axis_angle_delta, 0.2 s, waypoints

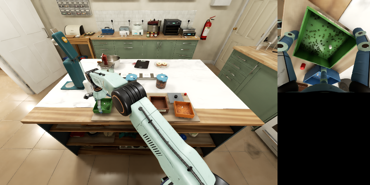R 625 223 47, -1 0 -100, 92 -39 0, 136, tips 0 -70 146, 71 41 146, -65 38 146. Base. Camera 49 178 629, 68 -29 -67, -39 -92 0

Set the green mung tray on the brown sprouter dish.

position: 0.0 0.0 0.0; gripper: 11.8; thumb: 0.0 0.4 0.3; index: -1.7 -1.0 0.6; middle: 1.5 -0.8 0.4
